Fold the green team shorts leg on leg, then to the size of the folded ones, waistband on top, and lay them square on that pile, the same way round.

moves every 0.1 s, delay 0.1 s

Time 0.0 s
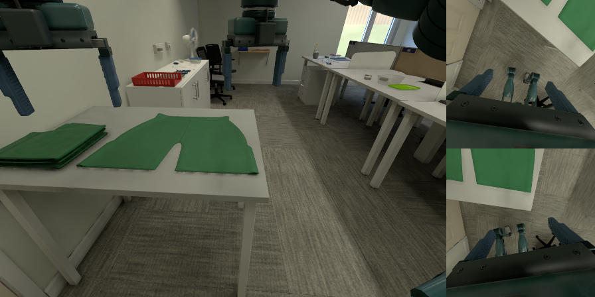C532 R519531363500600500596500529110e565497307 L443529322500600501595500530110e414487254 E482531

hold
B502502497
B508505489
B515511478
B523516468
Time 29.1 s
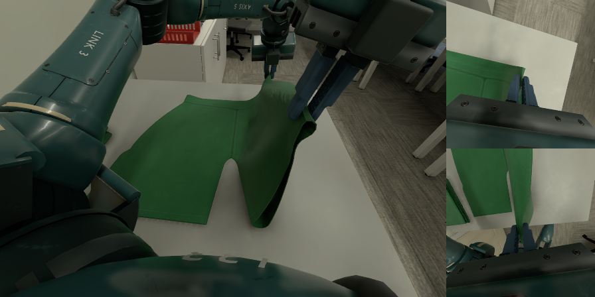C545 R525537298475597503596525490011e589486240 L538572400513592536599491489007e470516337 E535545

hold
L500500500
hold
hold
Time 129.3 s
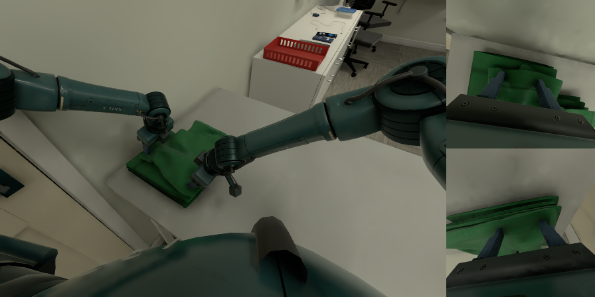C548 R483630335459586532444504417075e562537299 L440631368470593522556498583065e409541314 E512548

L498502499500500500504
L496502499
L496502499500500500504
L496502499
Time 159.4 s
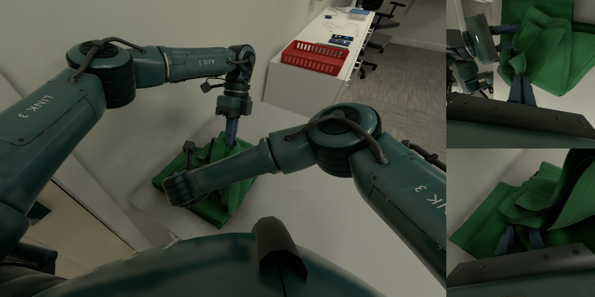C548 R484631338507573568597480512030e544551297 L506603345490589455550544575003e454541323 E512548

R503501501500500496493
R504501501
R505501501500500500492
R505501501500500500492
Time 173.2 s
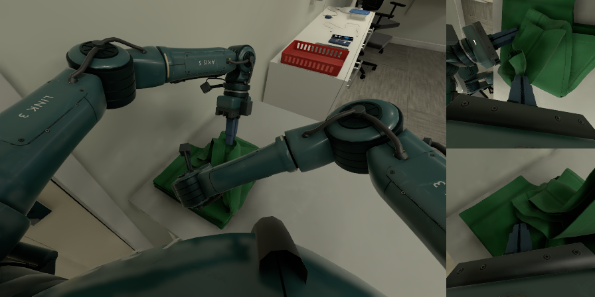C548 R481631335491575565588475541002e551551298 L506604345490589455550544575003e454541323 E512548

R499501499
hold
hold
R502497502500501500500
R504493504501502500500
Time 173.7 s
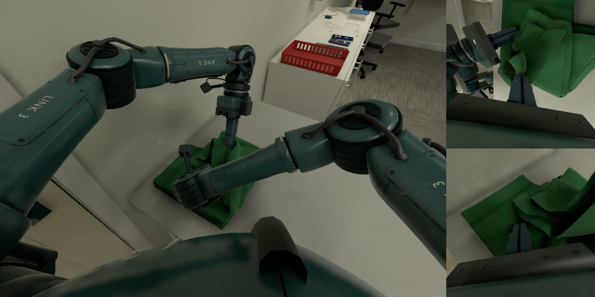C548 R481631335490575565587476542002e551551298 L506604345490589455550544575003e454541323 E512548

R506491505502503500500
R508491506502503500500
R509493507502503500500
R511495507502504499500
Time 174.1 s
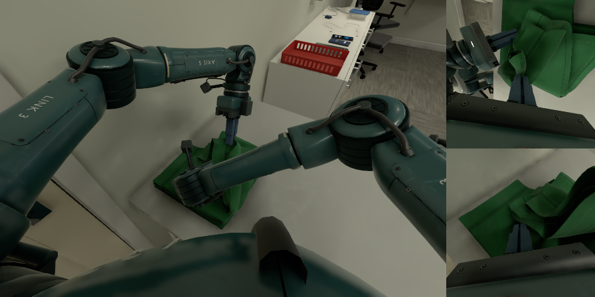C548 R483628336492574567589475539002e552549298 L506604345490589455550544575003e454541323 E512548

R511497506502504499500
R511498506502503499500
R511499506501502498500
R509500505501502498513
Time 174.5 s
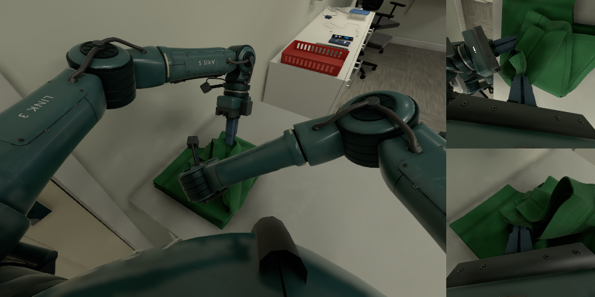C548 R488626340496572569590473533002e554548298 L506604345490589455550544575003e454541323 E512548

R503502503
R497504500501500498514
R494505498501500497500
R495505498501500498505
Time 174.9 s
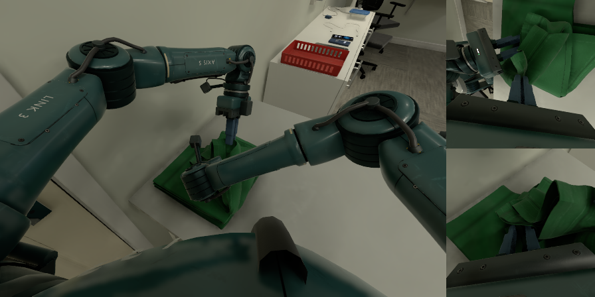C548 R489627341499571570590470531022e553548298 L506604345490589455550544575003e454541323 E512548

R497504499
R498504499
hold
hold
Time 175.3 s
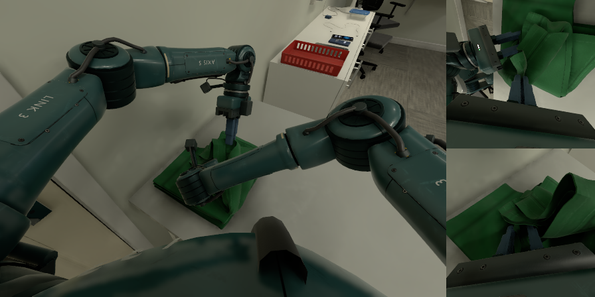C548 R488628340501570571590468531027e551550298 L506604345490589455550544575003e454541323 E512548

hold
R500501500
R501502500
R501503500
hold
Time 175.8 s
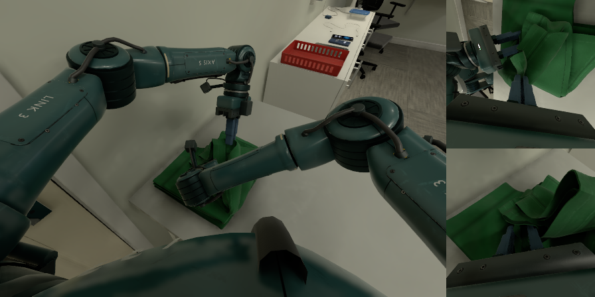C548 R488629340501570571590468531027e550550298 L506604345490589455550544575003e454541323 E512548

hold
hold
R500501501
hold
R500502500
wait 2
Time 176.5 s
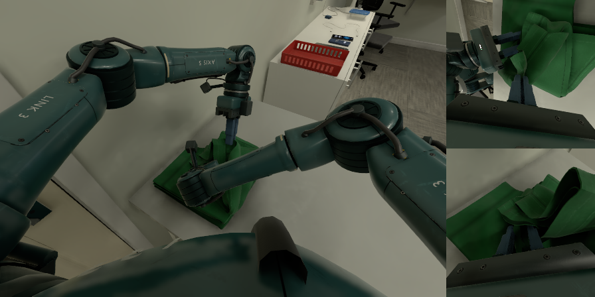C548 R488630340501570571590468531027e550550298 L506604345490589455550544575003e454541323 E512548

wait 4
R500502501
hold
hold
R499501499
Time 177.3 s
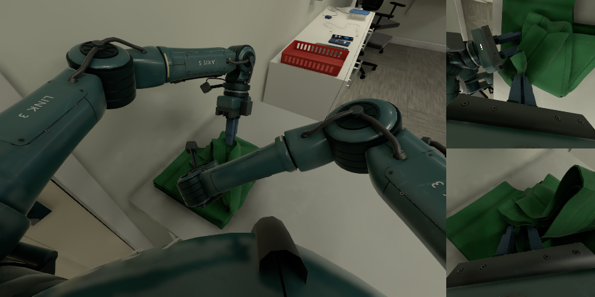C548 R488630340501570571590468531027e550551298 L506604345490589455550544575003e454541323 E512548

R498502499499499500500
R497502498499498500500
R496502497500498500500
R495502497500497499500
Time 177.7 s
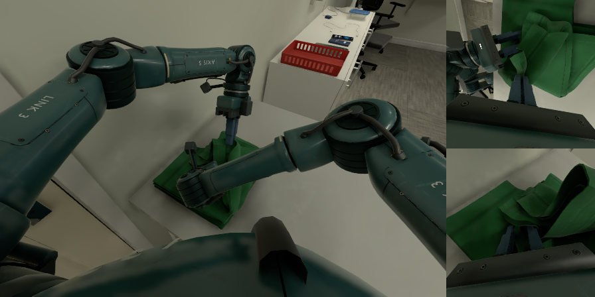C548 R487630340500571571589468532027e550551298 L506604345490589455550544575003e454541323 E512548

R495501496499497499500
R495502496499497500500
R495502495499496500500
R495502496499496500500
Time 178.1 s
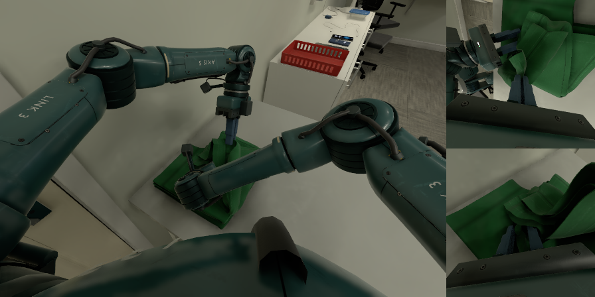C548 R485631338498571571587467536026e549550298 L506604345490589455550544575003e454541323 E512548

R495502496499497500500
R495502496499497500500
R495502496
R497502497500498500500
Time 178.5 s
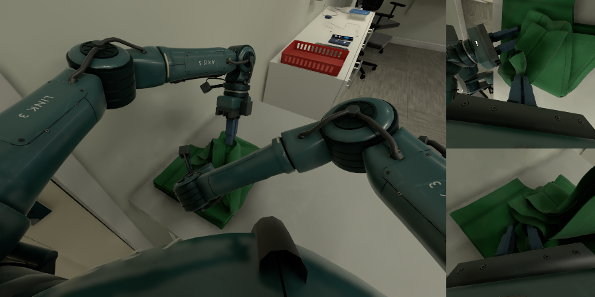C548 R484631337495571570586467540026e549550298 L506604345490589455550544575003e454541323 E512548

R498501498
hold
hold
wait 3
R501496501499500501500
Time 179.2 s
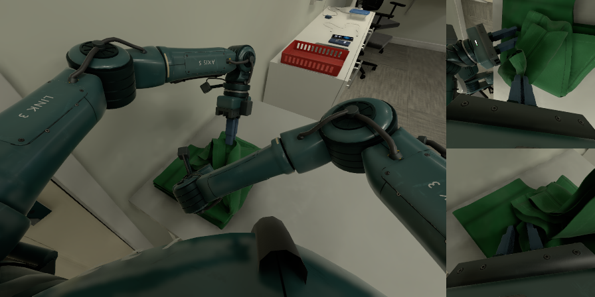C548 R483631336494571570585467541026e549550298 L506604345490589455550544575003e454541323 E512548

R502492501498500503500
R502489502497500504500
R501489501496500504500
R500491501496500504500
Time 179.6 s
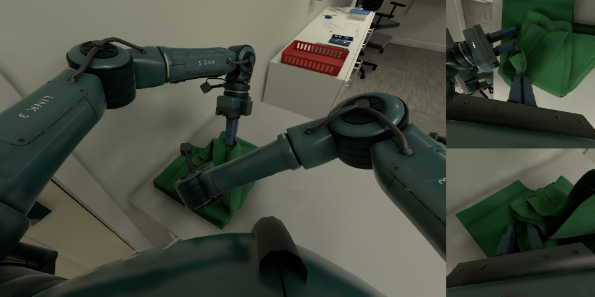C548 R483629337492572569586470542027e552548298 L506604345490589455550544575003e454541323 E512548

R499493500496500505497
R495495495496499506500
R491497493495499507500
R488499490494498507500
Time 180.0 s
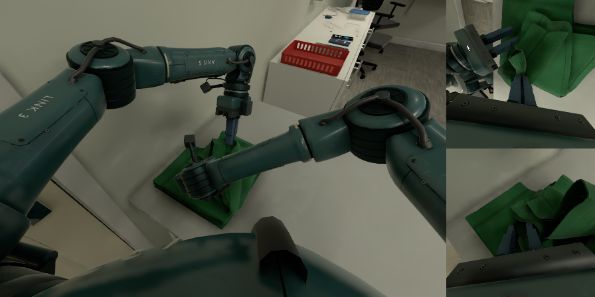C548 R482625336485576563588480544024e556546299 L506604345490589455550544575003e454541323 E512548

R488501489494498506500
R489504491495498506500
R490506493496499505500
R493508495497499503500
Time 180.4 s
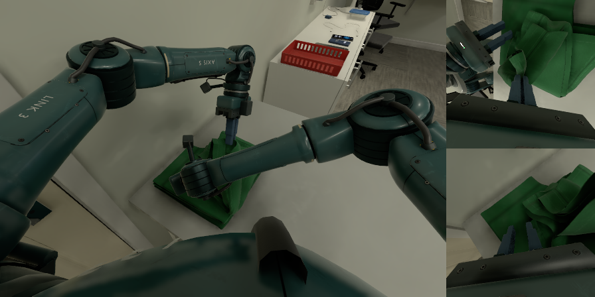C548 R478625332477579557588492547024e557548299 L506604345490589455550544575003e454541323 E512548

R495510496497499503500
R499509499
R501508500499500502500
R501507500
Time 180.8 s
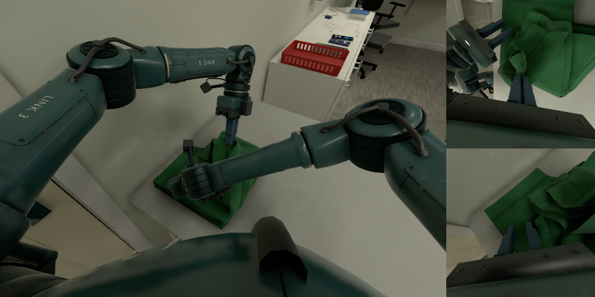C548 R475629330472580553588499548024e557551298 L506604345490589455550544575003e454541323 E512548

R501505501
R501502501
hold
hold
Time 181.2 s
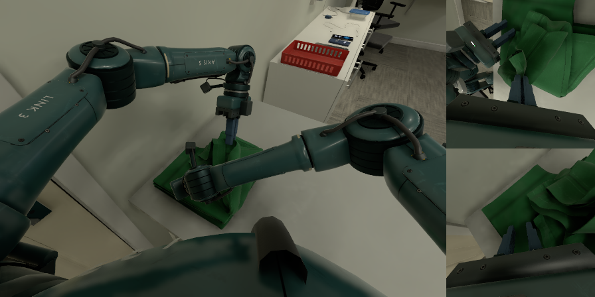C548 R476631331471580552588500548024e558552298 L506604345490589455550544575003e454541323 E512548

hold
R502500501
R505501503500500501500
R508501505
R509500505
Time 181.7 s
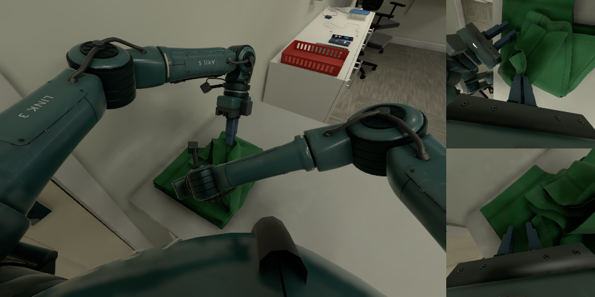C548 R477631331470580552588501548024e559552298 L506604345490589455550544575003e454541323 E512548

R509500505500500501500
R510500506
R511500507
R510500506
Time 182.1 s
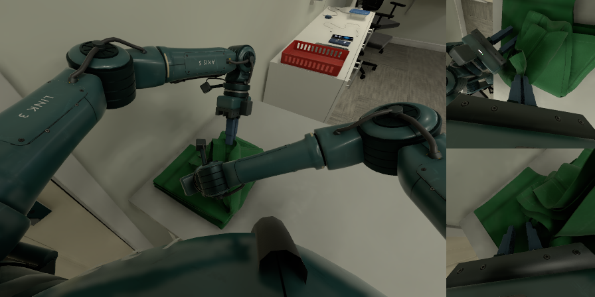C548 R481631334470580552588502548024e563552298 L506604345490589455550544575003e454541323 E512548

R509500505
R509500505
R508500504
R506500504
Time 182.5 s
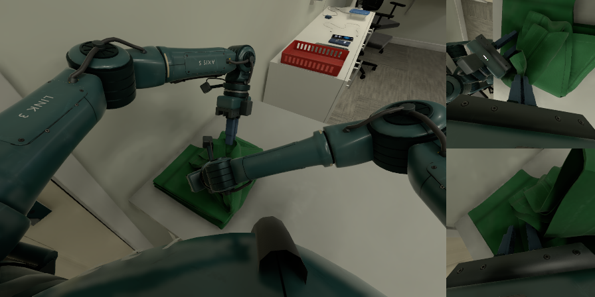C548 R485631336470580552588502548024e566551298 L506604345490589455550544575003e454541323 E512548

hold
R501500501
hold
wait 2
R501500501500500499506
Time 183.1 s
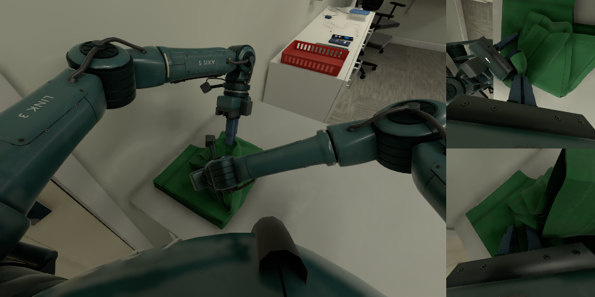C548 R486631337470580552588502548024e568551298 L506604345490589455550544575003e454541323 E512548

R502500501501500497512
R502500501502500496500
R501500501503500496500
R501500501503500496500
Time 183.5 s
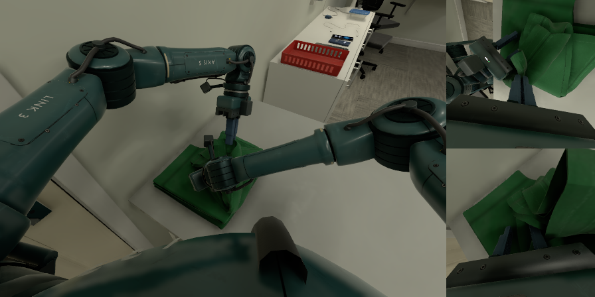C548 R487631337472580553587498548035e566550298 L506604345490589455550544575003e454541323 E512548

R500500501502500496500
R500501500501500497500
hold
hold
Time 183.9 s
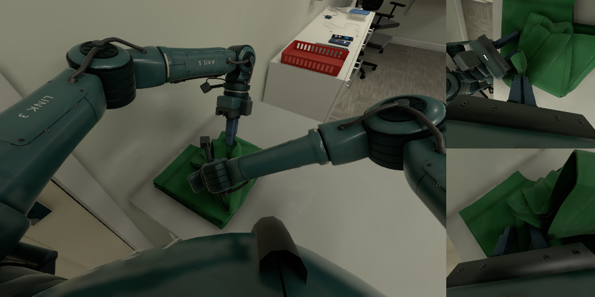C548 R487631337477580556587492548035e564549298 L506604345490589455550544575003e454541323 E512548

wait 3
R500502501
R500504501
R500504500
R501504500
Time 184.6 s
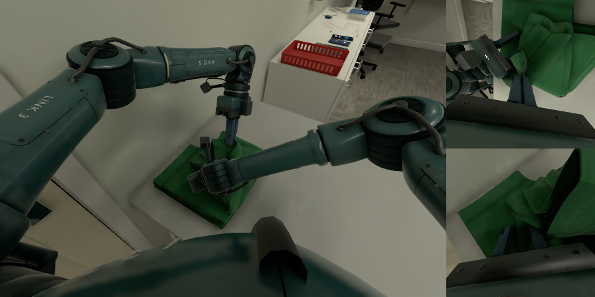C548 R487632337477580556587491548035e564550298 L506604345490589455550544575003e454541323 E512548

R501504500
hold
hold
R500503501
hold
R500504501
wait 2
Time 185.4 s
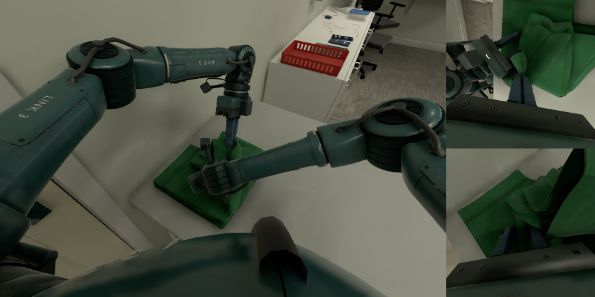C548 R487633337477579556587492548035e564550298 L506604345490589455550544575003e454541323 E512548

hold
R500503501
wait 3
R500503501499500501500
R500503501499500501493
hold
R500504500500500499487
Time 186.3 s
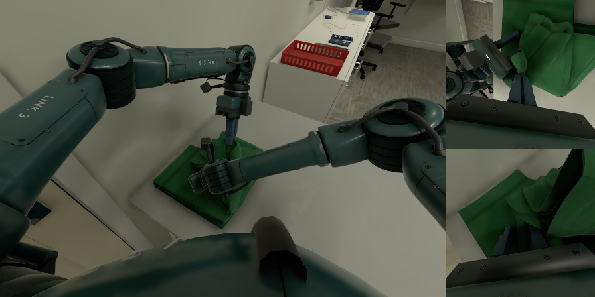C548 R487633337476580556587493549035e564550298 L506604345490589455550544575003e454541323 E512548

R500504500501500498500
R500503501501501497483
R499503500501500497500
R498504499501500497491
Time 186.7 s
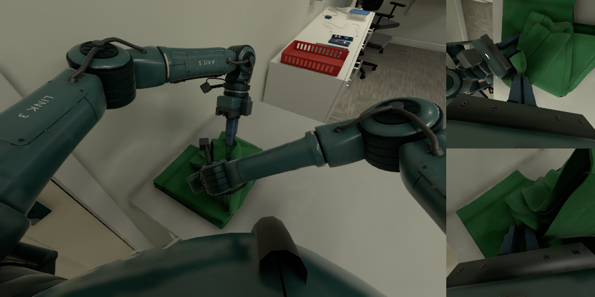C548 R487633337478579557587490548018e563550298 L506604345490589455550544575003e454541323 E512548

R499504499501500497492
R500504499501500497495
R500504500501500497495
hold
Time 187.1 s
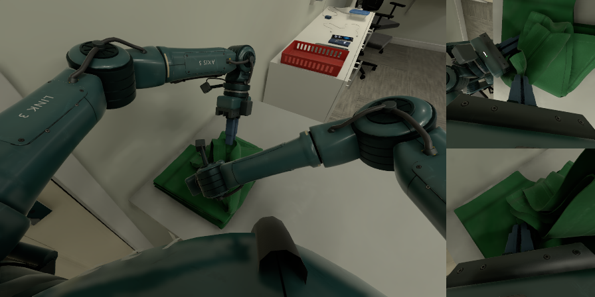C548 R487632337482578559587484548005e560550299 L506604345490589455550544575003e454541323 E512548

R499504499
hold
R499504499
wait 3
R499503499
R498502499
R498500499498499500500
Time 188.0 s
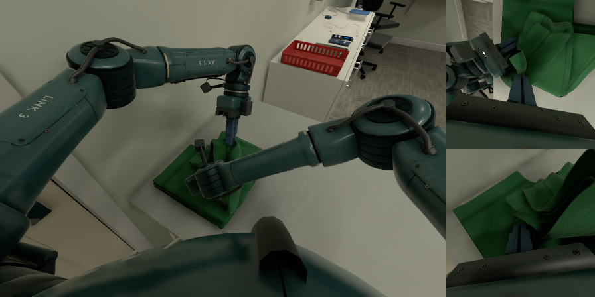C548 R487632337483578560586483548003e560549298 L506604345490589455550544575003e454541323 E512548

R497498498498499501500
R496496498499498501500
R496496498499497501500
R495498497498496501500
